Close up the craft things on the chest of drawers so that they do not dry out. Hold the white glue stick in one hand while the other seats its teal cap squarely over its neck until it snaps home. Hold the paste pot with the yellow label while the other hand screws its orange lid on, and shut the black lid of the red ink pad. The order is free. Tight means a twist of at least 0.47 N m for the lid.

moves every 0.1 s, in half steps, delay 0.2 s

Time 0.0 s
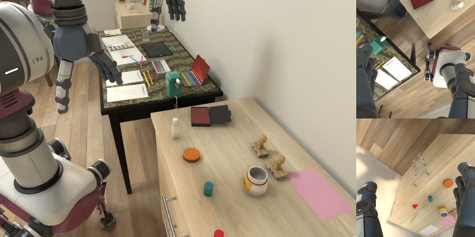C537 R449568366500600500549500587126t500425645i523574647m500574647r477574647e378497332 L490554453500600500451500413126t500576645i523426647m500426647r477426647e414488431

hold
Ri500503499r500503499
Ri500511495r500511495
Ri500517491r500517491
Ri500521487r500521487
Ri500517489r500517489
Ri500512492r500512492
Ri500508494r500508494
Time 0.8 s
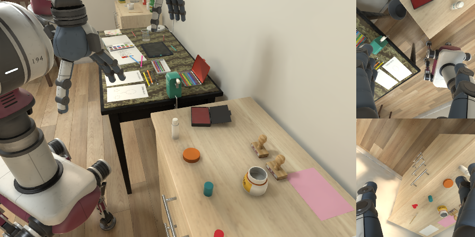C537 R449568366500600500549500587126t500425645i523589639m500574647r477589639e378497332 L490554453500600500451500413126t500576645i523426647m500426647r477426647e414488431

hold
hold
L500502498
L501506494501502504500
L505514485503506507500e513504502
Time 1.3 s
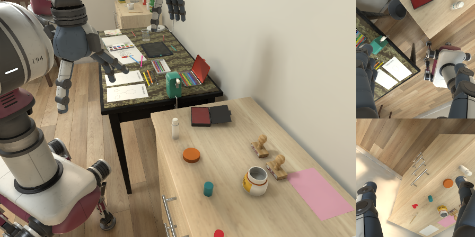C537 R449568366500600500549500587126t500424645i523602629m500574647r477602629e378497332 L490554453500600500451500413126t500576645i523426647m500426647r477426647e414488431

L508526476506510511500e519504504
L510534466509514513500e525508503
L510542455509518517500e533512504
L510550445510520520500e542514506
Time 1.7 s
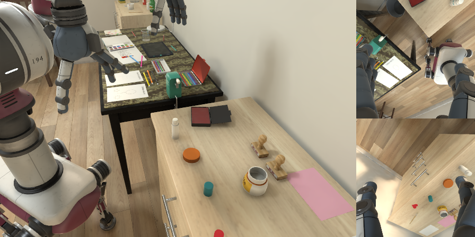C537 R449568366500600500549500587126t500424645i523603629m500574647r477603629e378497332 L491557450495600502447500415126t500576645i523426647m500426647r477426647e417489431

L510552437512524520500e546516507
L509554429512526518500e548520507
L509556419509528517500e553526508
L509554411507530513500e555528510
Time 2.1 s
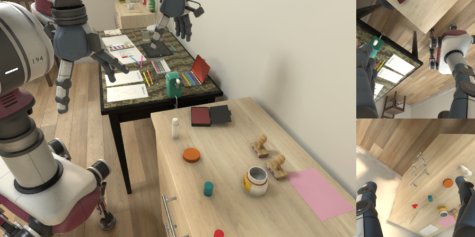C537 R449568366500600500549500587126t500424645i523603629m500574647r477603629e378497332 L493567439483598512435498424126t500576645i523426647m500426647r477426647e425492432

L507548407504530511500e554530514
L504540405502526508500e556534514
L503534408498522502500e554536514
L503526410496518499500e550536517
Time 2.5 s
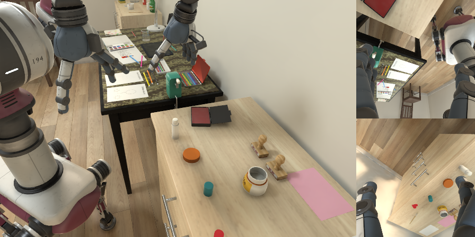C537 R449568366500600500549500587126t500424645i523603629m500574647r477603629e378497332 L495578421476594523421495439126t500576645i523426647m500426647r477426647e437498434

L504514414495512493500e550536517
L507502419494506489500e545536520
L508494427491500487500e542538518
L516488436489494486500e540538517
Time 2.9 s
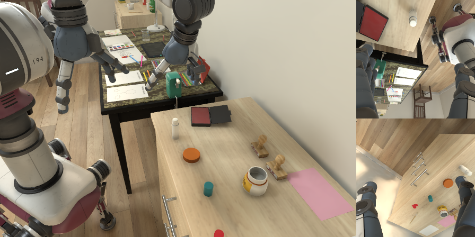C537 R449568366500600500549500587126t500424645i523603629m500574647r477603629e378497332 L496583402480595525413495451126t500576645i523426647m500426647r477426647e448506436

L522482445487490486500e534536520
L524474455485486485500e531532523
L524472465483482487500e528528519
L528472474484480489500e524524518
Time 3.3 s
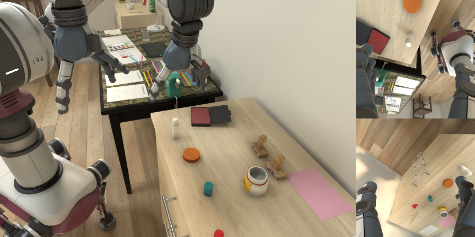C537 R449568366500600500549500587126t500424645i523603629m500574647r477603629e378497331 L499581388489598519414501448126t500576645i523426647m500426647r477426647e457514440

Re502502498 L529476482486480490500e521524516
L526476489488482492500e517520513
L521480494491484494500e512516510
L516486497491488496500e511512512
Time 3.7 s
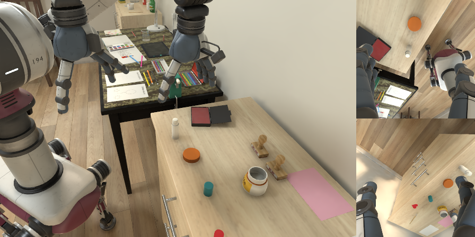C537 R449568366500600500549500587126t500424645i523603629m500574647r477603629e378497331 L505575382496600507423501436126t500576645i523426647m500426647r477426647e462520443

L512490498493492497500e506508511
L508496498
L504498499
L498500500
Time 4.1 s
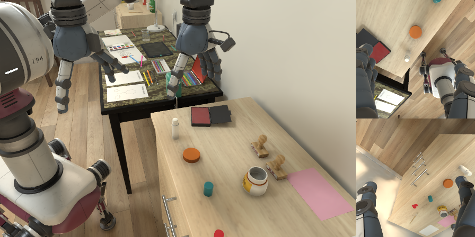C537 R449568366500600500549500587126t500424645i523603629m500574647r477603629e378497331 L509572381500600500429500429126t500576645i523426647m500426647r477426647e464523445

hold
hold
R524502485504490491500e506518470
R547502471509478482500e510532447
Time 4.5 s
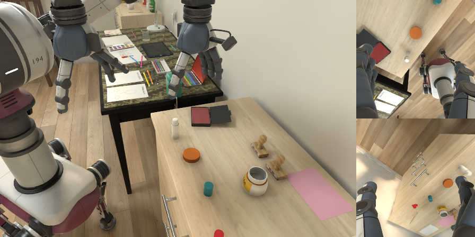C537 R449568366500600500549500587126t500424645i523603629m500574647r477603629e378497331 L509571381500600500429500429126t500576645i523426647m500426647r477426647e464523445

R569504454512470475500e513540440
R582506448512464469500
R589506446511462463500
R591506444509462462500
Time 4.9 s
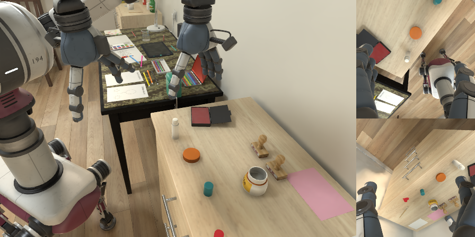C537 R458569361510599506536491593126t500424645i523603629m500574647r477603629e380503323 L509571380500600500429500429126t500576645i523426647m500426647r477426647e464523445

R589506444507462460500
R589506444504462458500
R589504444504464456500
R591506444502466455500
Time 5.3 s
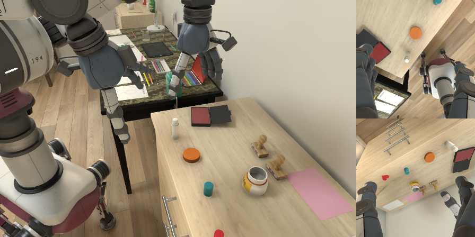C537 R477570349532593519505478597126t500424645i523603629m500574647r477603629e383514311 L509571380500600500429500429126t500576645i523426647m500426647r477426647e464523445

R591506444500468455500
R591506446497470454500
R590506448495472452500
R586506449493474454500
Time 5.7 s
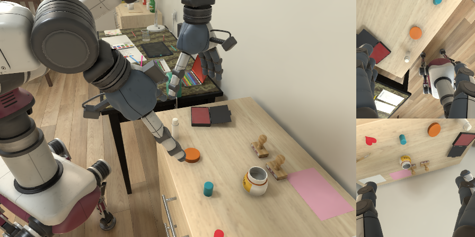C537 R497571338552579532473480594126t500424645i523603629m500574647r477603629e388529304 L509571380500600500429500429126t500576645i523426647m500426647r477426647e464523445

R571506458493480463500
R552506472494488471500
R528500486499494482500
hold
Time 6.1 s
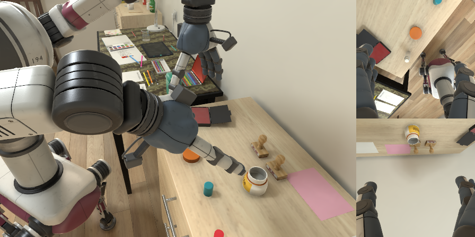C537 R514572327567562540452495587126t500424645i523603629m500574647r477603629e396545305 L509571380500600500429500429126t500576645i523426647m500426647r477426647e464523445

hold
hold
R500502500 L500502500
R502514500e502510491 L502514500e497496496
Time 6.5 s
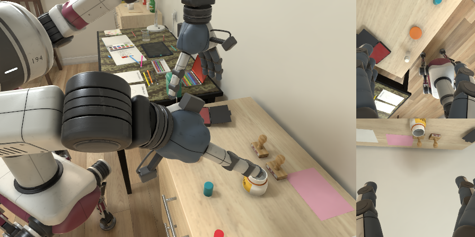C537 R518572326570557542449500586126t500424645i523603629m500574647r477603629e398548306 L509571381500600500429500429126t500576645i523426647m500426647r477426647e464523445

R504534497500500502500e504528481 L504532497500500502500e495494493
R506554497501500504500e506546468 L505548495e496498491
R507562497e505552460 L507558497502500502500e498500490
R504562497502500502500e504554456 L504560499e498502490
